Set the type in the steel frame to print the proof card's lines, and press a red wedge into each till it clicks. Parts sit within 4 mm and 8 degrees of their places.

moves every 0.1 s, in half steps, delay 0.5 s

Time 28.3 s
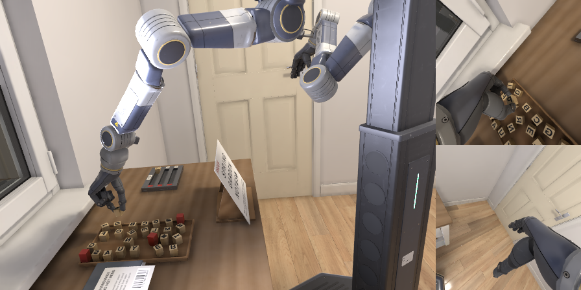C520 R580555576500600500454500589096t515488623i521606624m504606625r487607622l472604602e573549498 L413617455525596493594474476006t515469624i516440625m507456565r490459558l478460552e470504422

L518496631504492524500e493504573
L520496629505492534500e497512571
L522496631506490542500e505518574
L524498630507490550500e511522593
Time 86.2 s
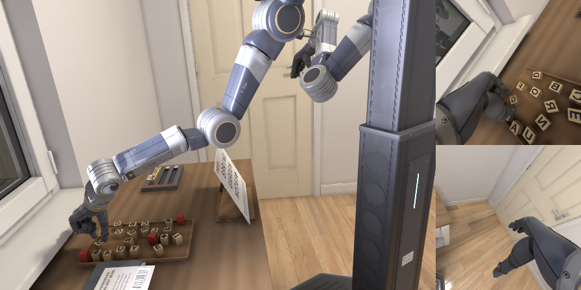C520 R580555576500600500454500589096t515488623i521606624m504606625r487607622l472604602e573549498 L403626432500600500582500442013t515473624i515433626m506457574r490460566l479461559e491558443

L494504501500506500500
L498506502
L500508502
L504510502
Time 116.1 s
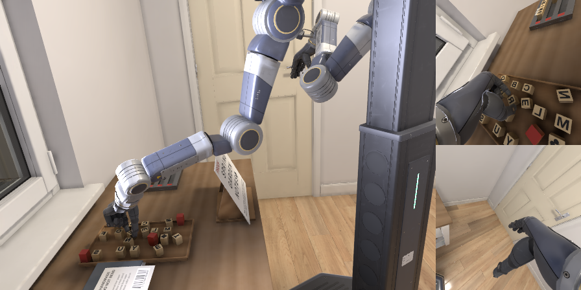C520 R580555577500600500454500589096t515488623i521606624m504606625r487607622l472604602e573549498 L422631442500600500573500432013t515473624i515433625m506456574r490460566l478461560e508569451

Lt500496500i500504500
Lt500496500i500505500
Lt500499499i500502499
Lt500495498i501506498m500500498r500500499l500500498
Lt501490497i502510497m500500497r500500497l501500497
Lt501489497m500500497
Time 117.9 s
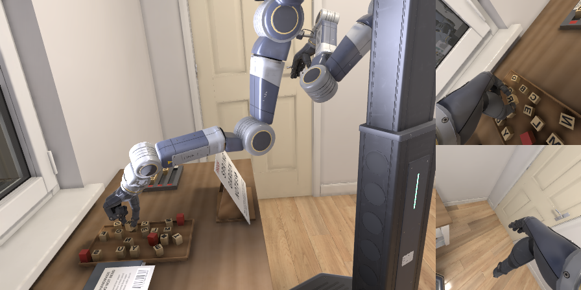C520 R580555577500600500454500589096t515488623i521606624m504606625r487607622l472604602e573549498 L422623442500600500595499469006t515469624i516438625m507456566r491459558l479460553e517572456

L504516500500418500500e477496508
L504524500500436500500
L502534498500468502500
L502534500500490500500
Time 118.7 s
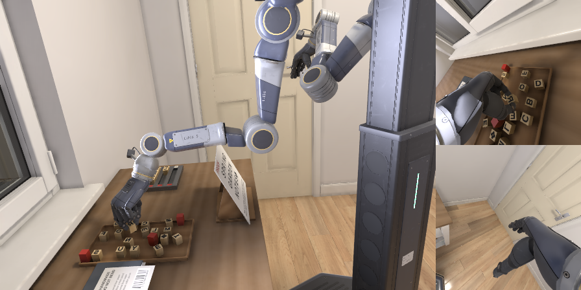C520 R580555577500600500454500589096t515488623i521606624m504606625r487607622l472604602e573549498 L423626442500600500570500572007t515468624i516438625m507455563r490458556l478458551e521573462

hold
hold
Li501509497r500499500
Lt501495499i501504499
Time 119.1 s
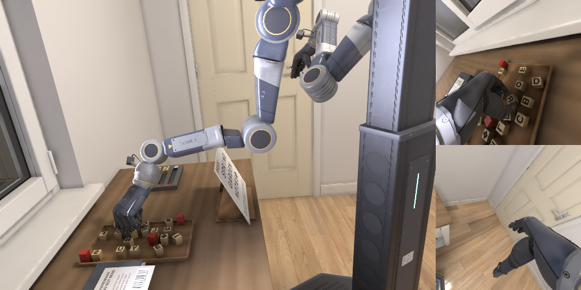C520 R580555577500600500454500589096t515488623i521606624m504606625r487607622l472604602e573549498 L423631442500600500568500573007t515468624i516438625m507455563r490458556l478458551e520573462

Lt500501500i500499500r500501500
Lt500502500i500499500r500501500
Lt500503500i500498500
Li500498500
hold
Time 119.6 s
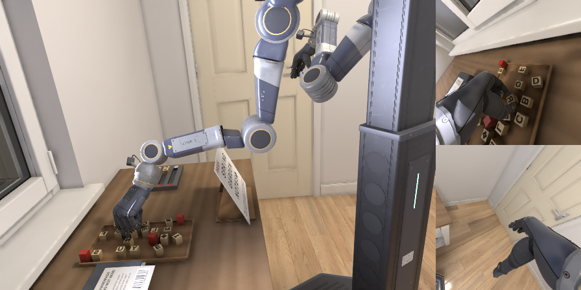C520 R580555577500600500454500589096t515488623i521606624m504606625r487607622l472604602e573549498 L423631442500600500568500573007t515469624i515438625m507455563r490457556l478458551e520573462

Lt500501500i500498500m500501504r500502502l500501501
Lm500502507r500501506l501502505
L504490498500504500500t500501500m500502508r500501505l500502504
L504478498500510500500t500501501m499500505l501501506
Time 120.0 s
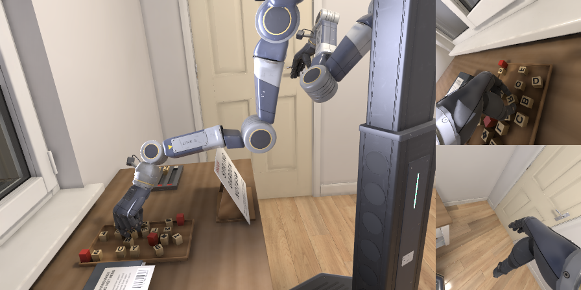C520 R580555577500600500454500589096t515488623i521606624m504606625r487607622l472604602e573549498 L423631442500600500568500573011t515471624i516436625m507455563r490458556l478458551e520573462

L502476500500530500500m499499503r500500502
L502484500500558500500i499499500m500500502r500500502l501501504
L504492498500574500500m500500502r500500502l500500502
L502492498500578502500m500500502r500500502l500500501
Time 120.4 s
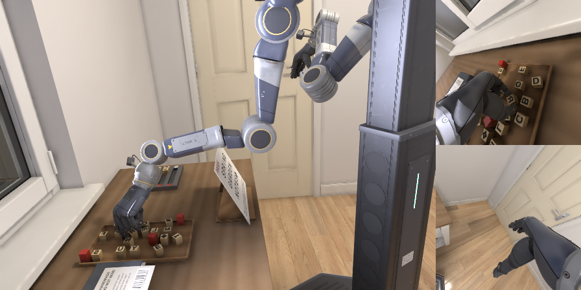C520 R580555577500600500454500589096t515488623i521606624m504606625r487607622l472604602e573549498 L423631442500600500569500573012t515472624i516433625m507457568r490460560l478460554e520573462

L502492498500576502500r500500502e500500480
L504492498500576500500r500500502
L506494497500578500500
L506496501502580500500
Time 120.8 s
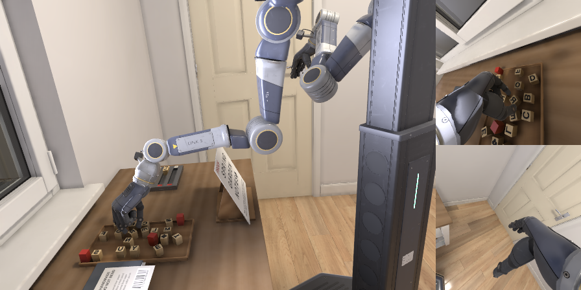C520 R580555577500600500454500589096t515488623i521606624m504606625r487607622l472604602e573549498 L423627442501600500591500542013t515473625i515432625m506457573r490460564l479461559e525574460

L506496499502580500500
L506500499500582500500
L504500500500566500500
L504498498500534500500
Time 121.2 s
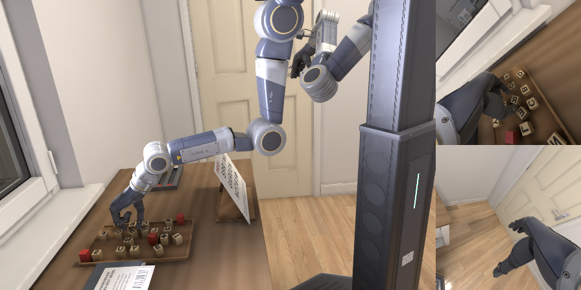C520 R580555577500600500454500589096t515488623i521606624m504606625r487607622l472604602e573549498 L423626442500600499600500493014t515473625i515432625m506457574r490460566l479461559e525574457

hold
hold
hold
hold
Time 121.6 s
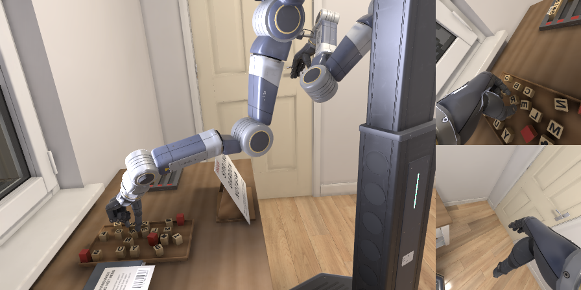C520 R580555577500600500454500589096t515488623i521606624m504606625r487607622l472604602e573549498 L424626442500600500579500438014t515473625i515432625m506457574r490460566l479461559e515571452

hold
L502500500
L502500500
hold
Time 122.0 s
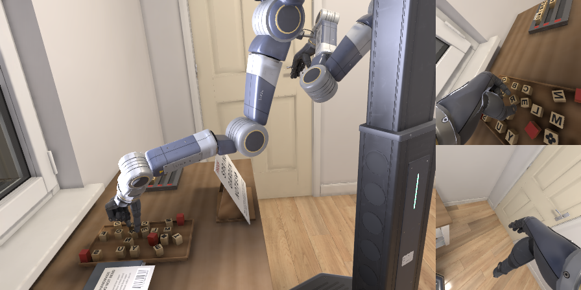C520 R580555577500600500454500589096t515488623i521606624m504606625r487607622l472604602e573549498 L424626442500600500573500431014t515473625i515432625m506457574r490460566l479461559e511570450

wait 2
L498500500
L494504503
L492504503500502500500
L496504500
L500508500
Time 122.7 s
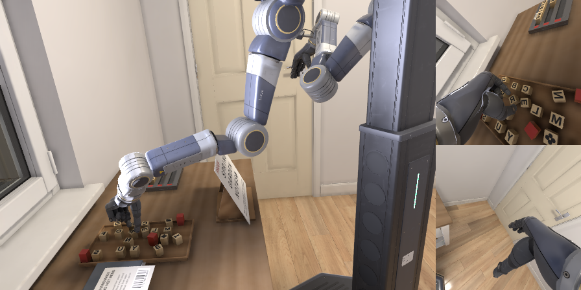C520 R580555577500600500454500589096t515488623i521606624m504606625r487607622l472604602e573549498 L424627442500600500573500432014t515473625i515432625m506457574r490460566l479461559e511570450

L504510500
L504510500
L502510500
L502510500
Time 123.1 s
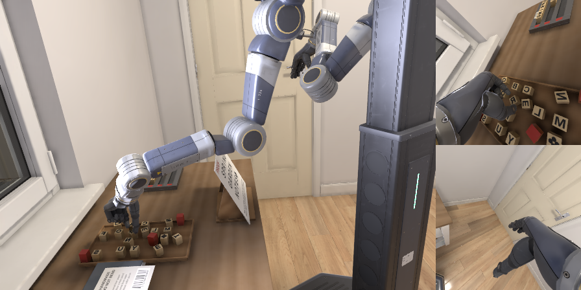C520 R580555577500600500454500589096t515488623i521606624m504606625r487607622l472604602e573549498 L422628442500600500572499431014t515473625i515432625m506457574r490460566l479461559e509569450

hold
hold
L502498498
hold
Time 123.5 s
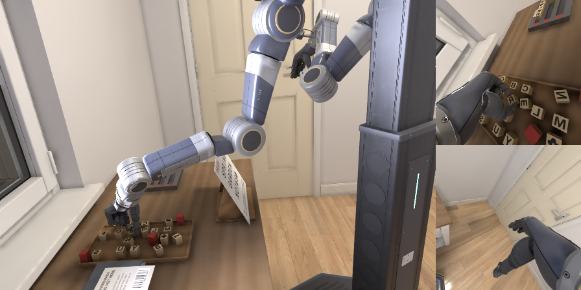C520 R580555577500600500454500589096t515488623i521606624m504606625r487607622l472604602e573549498 L423630442500600500572499431014t515473625i515432625m506457574r490460566l479461559e509569450

Lt500496500i500502500
Lt500494500i500505500
Lt500494500
Li501505500
Lt500497499i500502499
Lt500492497i501508497m500500499r500500499l500500499
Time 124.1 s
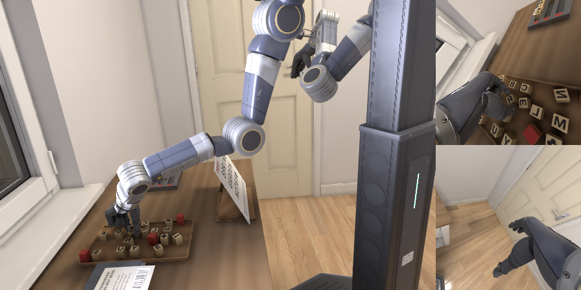C520 R580555577500600500454500589096t515488623i521606624m504606625r487607622l472604602e573549498 L423631442500600500572499431013t515473625i515432625m506457574r490460566l479461559e509569450

Lt501486495i502513496m500500497r500500497l500500497
Lt501484495i502515496l501500497
L502496500m500500497r500500497
L502480500500498502500i502515495m500500497r500500497l501499498
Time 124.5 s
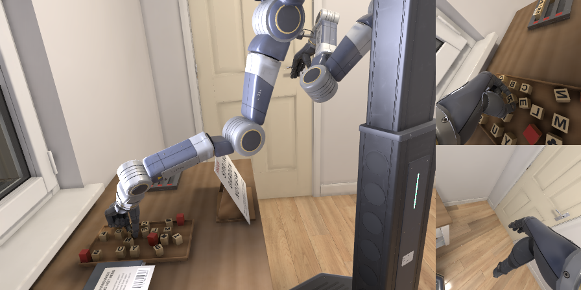C520 R580555577500600500454500589096t515488623i521606624m504606625r487607622l472604602e573549498 L423631442500600500572499431007t515468625i515436626m506457574r490460566l479461559e509569450

L504456504t502485495m500500497l500500498
L507438529500490502500m500500497r500500497l500500498
L508430564502480504500m500500497r500500497l500500498
L511450597503476506500
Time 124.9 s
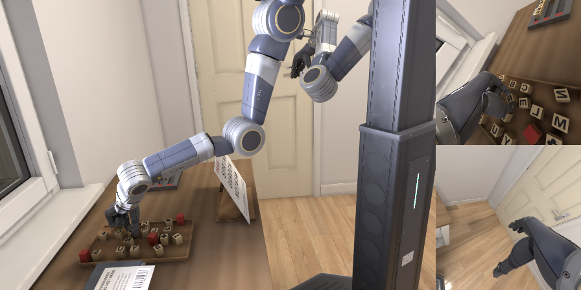C520 R580555577500600500454500589096t515488623i521606624m504606625r487607622l472604602e573549498 L423631442500600500572499431005t515467624i515437625m506457572r490460563l479461557e509569450

L513478621501474506500m500500497r500499498l500499498
L514494631500474504500
L512498633503474506500
L512498631503474506500m500499498r499499499l500499499
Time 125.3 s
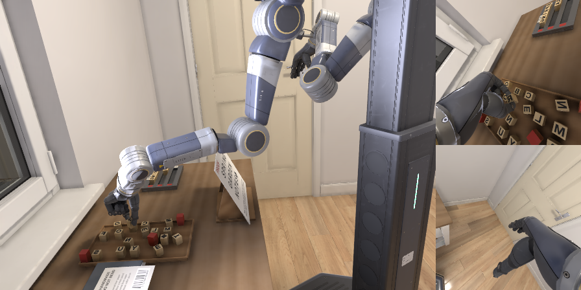C520 R580555576500600500454500589096t515488623i521606624m504606625r487607622l472604602e573549498 L423621447499600500576501435005t515467624i515437625m506456568r491460560l479460554e512571452

L514498631503472506500
L514498633505472508500
L514498633505474508500r500499499
L514498631505474506500
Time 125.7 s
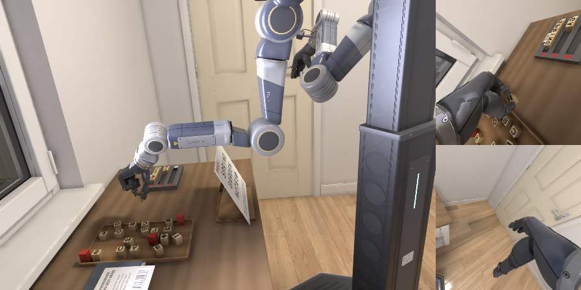C520 R580555577500600500454500589096t515488623i521606624m504606625r487607622l472604602e573549498 L425617473495600499587504451005t515467624i515437625m507456565r491459558l479459552e525574458

L514498629505472506500e451488537
L512504625505472506500
L511512617505474506500
L510524585504480504500
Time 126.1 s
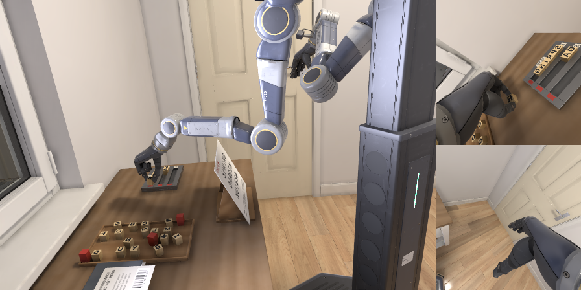C520 R580555577500600500454500589096t515488623i521606624m504606625r487607622l472604602e573549498 L428617506490599500595510472005t515467624i515437625m507455563r490458557l478458551e526574461

L508532545502488504500
L505526516502494502500
hold
hold
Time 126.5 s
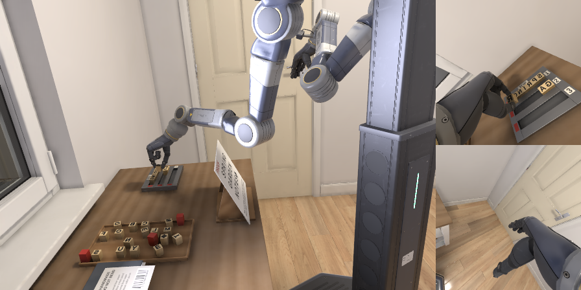C520 R580555577500600500454500589096t515488623i521606624m504606625r487607622l472604602e573549498 L430618530487599500599513489005t515467624i515437625m507455563r490458556l478458551e518572468

hold
hold
L502502500
L502508502500498500500
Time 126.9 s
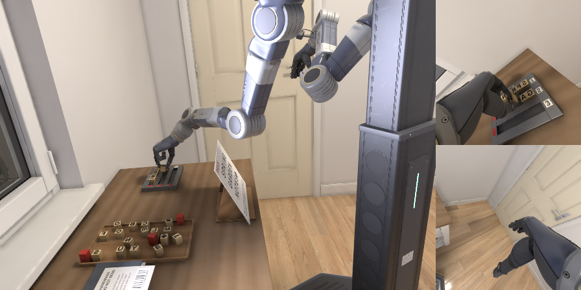C520 R580555577500600500454500589096t515488623i521606624m504606625r487607622l472604602e573549498 L431624540485599500599515497005t515467624i515437625m507455563r490458556l478458551e513568476

L502510502500496500500
L502508502
L502508502
L502508502
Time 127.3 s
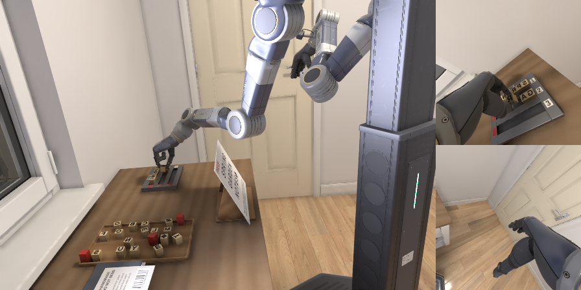C520 R580555577500600500454500589096t515488623i521606624m504606625r487607622l472604602e573549498 L431624540485599500599515497005t515467624i515437625m507455563r490458556l478458551e513568476

L502506502
L504504500
L506502499
L506502499500500498500
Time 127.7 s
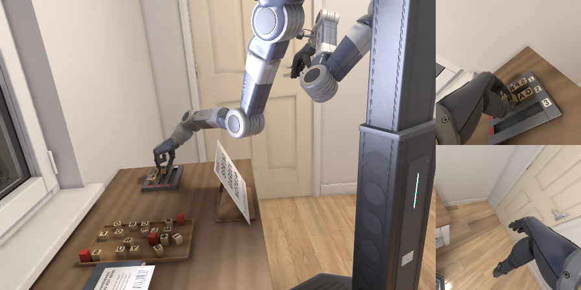C520 R580555577500600500454500589096t515488623i521606624m504606625r487607622l472604602e573549498 L431627540485599500599515499005t515467624i515437625m507455563r490458556l478458551e512568477

L500502500501500490500
L496504498501500484500
L494506499500500480500
L494506503500500482500
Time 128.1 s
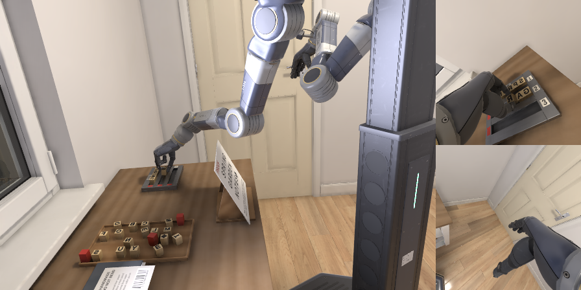C520 R580555577500600500454500589096t515488623i521606624m504606625r487607622l472604602e573549498 L431628541485599500599515499005t515467624i515437625m507455563r490458556l478458551e512568478

L496504504499500490500
L500502504
L502502504
hold
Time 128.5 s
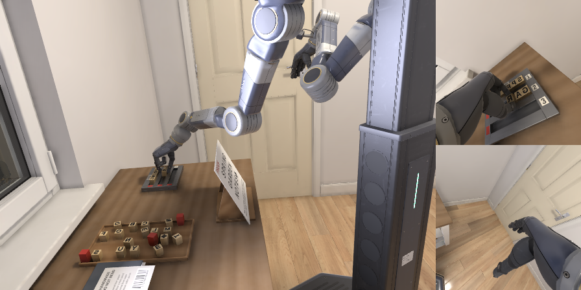C520 R580555577500600500454500589096t515488623i521606624m504606625r487607622l472604602e573549498 L431629541494600500600506499005t515467624i515437625m507455563r490458556l478458551e511567479

hold
L502498500
hold
hold
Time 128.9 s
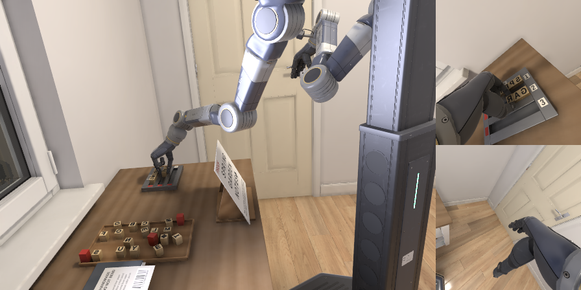C520 R580555576500600500454500589096t515488623i521606624m504606625r487607622l472604602e573549498 L430630542500600500600500499005t515467624i515437625m507455563r490458556l478458551e507564482

hold
hold
hold
hold
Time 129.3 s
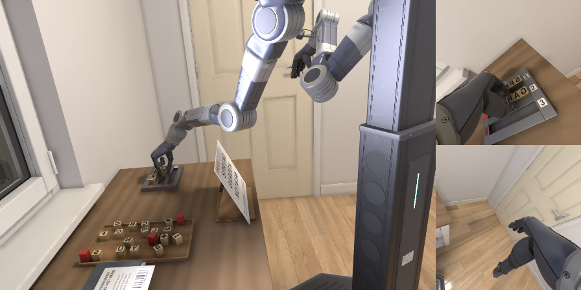C520 R580555577500600500454500589096t515488623i521606624m504606625r487607622l472604602e573549498 L430630542500600500600500499005t515467624i515437625m507455563r490458556l478458551e507564482

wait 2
Lt502490497i501509497
Lt500498499i500502499
Lt500501500i500499500
Lt500502500i500498500
Lt500503500i500497500
hold
L502492498
L502472496500498500500
L498456482500496500500m500500501r500500501
L487450443500494500500t501501500i500501500m500501505r500502503l500501504
L479458402500490500500m500500506r500502506l500501503
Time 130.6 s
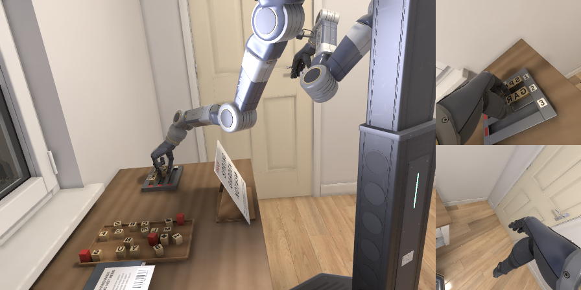C520 R580555577500600500454500589096t515488623i521606624m504606625r487607622l472604602e573549498 L430630542500600500600500499010t514471624i515435625m507455563r490458556l478458551e507564482

L473478378500488500500t500502500i500500501m500500503l501502506
L470494370500488500500m500502504
L470498370500488500500m500502504r500500502l500500503
L470498370498488500500r500500502l500500502
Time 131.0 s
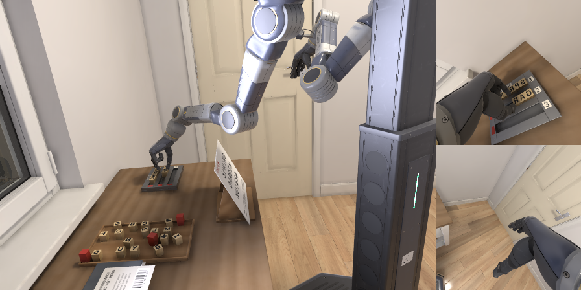C520 R580555577500600500454500589096t515488623i521606624m504606625r487607622l472604602e573549498 L429624539500600500600500501012t515471624i515433625m507455564r490458557l478459551e508565481

L470498368498488500500m500500502r500500502
L472498368500488500500m500499502r500500502
L472498368500488500500r500500502
L470500370500488502500
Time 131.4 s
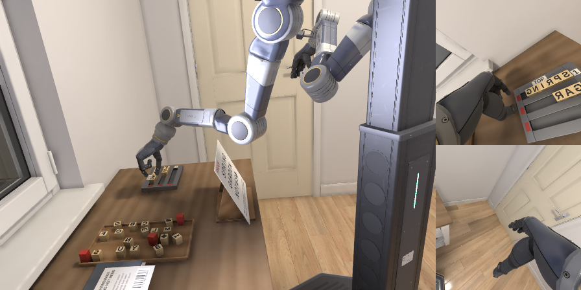C520 R580555576500600500454500589096t515488623i521606624m504606625r487607622l472604602e573549498 L422620509500600501599500511013t515473624i515433626m507458571r490460563l479461558e515571468

L470508376498488502500m499499501
L476516392498490500500
L485528429500494500500
L495532464500496502500
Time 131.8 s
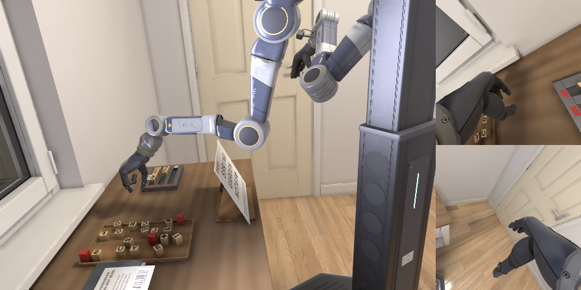C520 R580555577500600500454500589096t515488623i521606624m504606625r487607622l472604602e573549498 L416620484501600500598499519013t515473624i515433626m507457573r490460565l479461559e516572464

L501520486
L502504498
hold
hold
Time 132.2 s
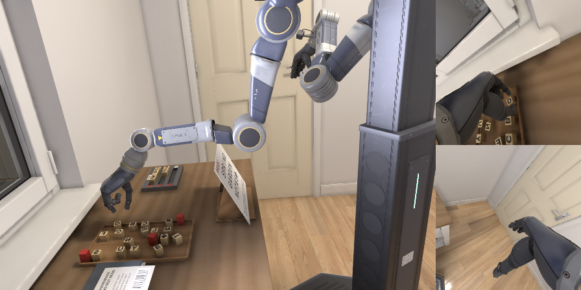C520 R580555576500600500454500589096t515488623i521606624m504606625r487607622l472604602e573549498 L409623459501600500596499526013t515473624i515433626m506457574r490460566l479461559e514571461

hold
hold
hold
hold
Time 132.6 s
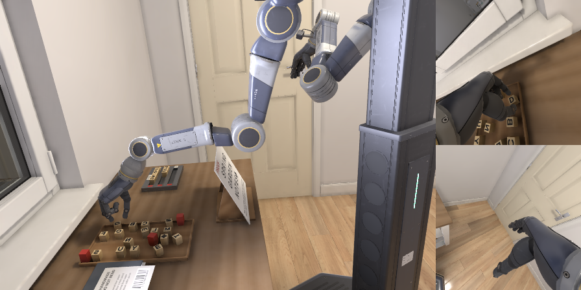C520 R580555577500600500454500589096t515488623i521606624m504606625r487607622l472604602e573549498 L409627456500600500596500527013t515473624i515433626m506456574r490460566l479461559e513571461

hold
L500500496500498500500
L497502490
L497502488
L499504492
L500506496
L502508498
L502508500
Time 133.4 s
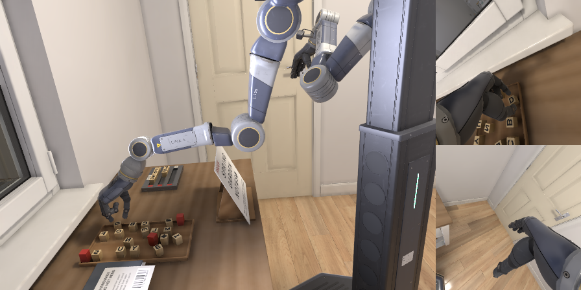C520 R580555577500600500454500589096t515488623i521606624m504606625r487607622l472604602e573549498 L408627456500600500596500528013t515473624i515433626m506456574r490460566l479461559e512571461

L502510500
L502510500
L504508500
hold
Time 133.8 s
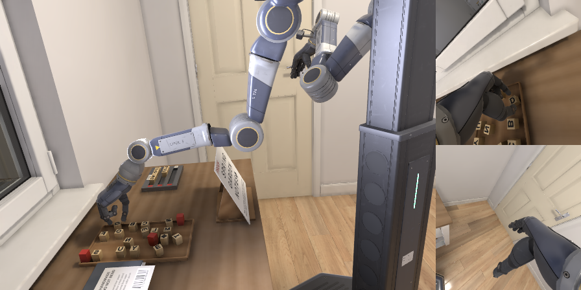C520 R580555577500600500454500589096t515488623i521606624m504606625r487607622l472604602e573549498 L408628455500600500596500528013t515473624i515433626m506456574r490460566l479461559e511570460

hold
hold
L502498498t500496500i500507499
hold
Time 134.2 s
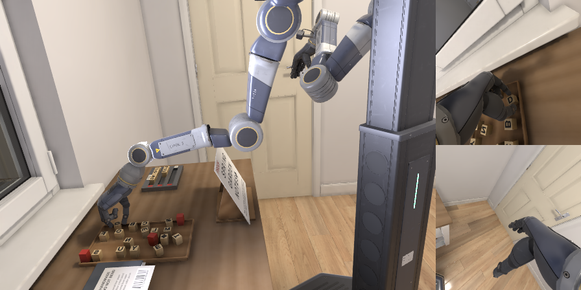C520 R580555577500600500454500589096t515488623i521606624m504606625r487607622l472604602e573549498 L408631455500600500596500528013t515473624i515433626m506456574r490460566l479461559e511570460

Lt500496500
Lt500499500i500501500
Lt501495499i501505499m500500499r500500499
Lt501491497i502509497m500500497r500500497l500500497
L502490500500498500500t501489497i502511496l501500497
L502470500500496500500m500500497r500500497
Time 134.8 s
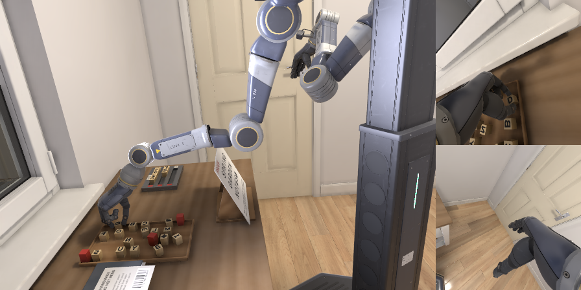C520 R580555577500600500454500589096t515488623i521606624m504606625r487607622l472604602e573549498 L408631455500600500596500528009t515471624i515438625m506456574r490460566l479461559e511570460

L506456497500484500500t501489497i501511497m500500497r500500497l501499498
L513456491500456500500i501510497m500500497l500500498
L521464486500432500500m500500497r500500497l500500498
L526476479500422500500m500500497r500500497l500500498e485494513
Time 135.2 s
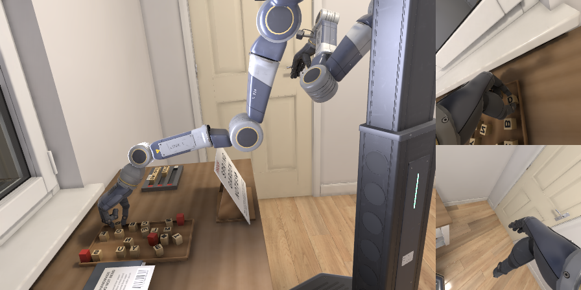C520 R580555577500600500454500589096t515488623i521606624m504606625r487607622l472604602e573549498 L408631455500600500596500529007t515470624i516439625m506456572r490460563l479461557e511570460

L532488475500420500500
L534494473500418500500m500500497r500499498l500499498
L534496475500418500500
L536500475500418498500
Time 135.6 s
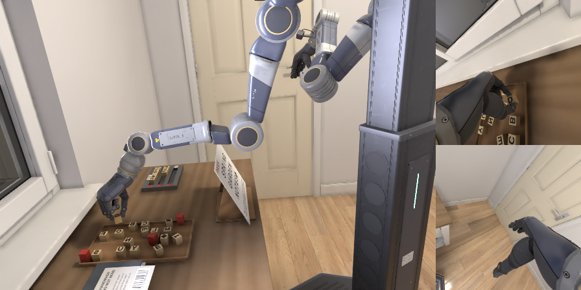C520 R580555576500600500454500589096t515488623i521606624m504606625r487607622l472604602e573549498 L410623453500600500587500549007t515470624i516440625m506456569r490460561l479460555e512570462

L536506475500418498500m500499498r499499499l500499499
L532512475500420500500
L526522479500430500500
L515536491500458498500r500498499
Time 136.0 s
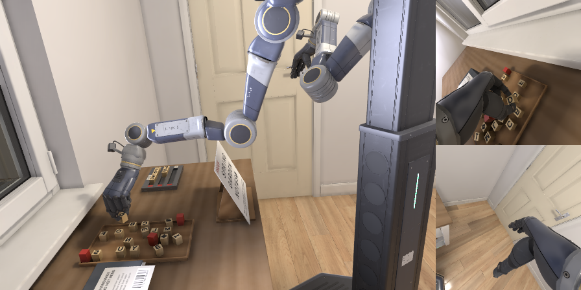C520 R580555577500600500454500589096t515488623i521606624m504606625r487607622l472604602e573549498 L417621447499600500536500593007t515470624i516439625m506456565r490459558l479459552e506568466

L506540497500482498500
L504528500
L504514500
L502506498
